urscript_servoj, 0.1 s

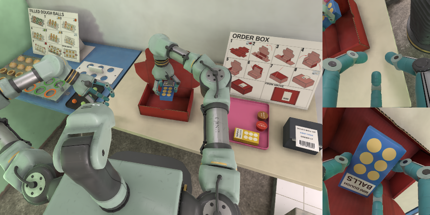R joints 102 2 -96 58 140 -112 1, 581 18 925, -1 0 -100, -3 100 0, 60, tips 0 -49 147, 25 19 145, -27 19 145. L joints 117 68 -110 109 153 -75 55, 444 238 973, 7 -66 -75, -100 -4 -5, 34, tips 0 25 147, 22 -12 146, -22 -12 146. Torso joints 250. Base. Camera -82 -161 1593, 62 19 -76, 20 -98 -8
servoj([1.7831, 0.0289, -1.6740, 1.0155, 2.4452, -1.9613, 0.0158]) # right
rq_move(148) # right
set_thumb([0.000, -0.049, 0.147]) # right
set_index([0.025, 0.019, 0.145]) # right
set_middle([-0.027, 0.019, 0.145]) # right
servoj([2.0393, 1.1875, -1.9155, 1.9048, 2.6665, -1.3055, 0.9560]) # left
rq_move(194) # left
set_thumb([0.000, 0.025, 0.147]) # left
set_index([0.022, -0.012, 0.146]) # left
set_middle([-0.022, -0.012, 0.146]) # left
set_torso([0.250])
set_base([0.000, 0.000, 0.0000])

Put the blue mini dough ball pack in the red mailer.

servoj([1.7232, -0.1140, -1.6875, 0.8513, 2.3814, -1.9066, 0.0402]) # right
rq_move(175) # right
set_thumb([0.000, -0.033, 0.145]) # right
set_index([0.019, 0.006, 0.142]) # right
set_middle([-0.024, 0.010, 0.143]) # right
servoj([2.0396, 1.1856, -1.9155, 1.9054, 2.6655, -1.3037, 0.9574]) # left
rq_move(193) # left
set_index([0.022, -0.012, 0.147]) # left
set_middle([-0.022, -0.012, 0.147]) # left
set_base([0.000, 0.000, -0.0002])
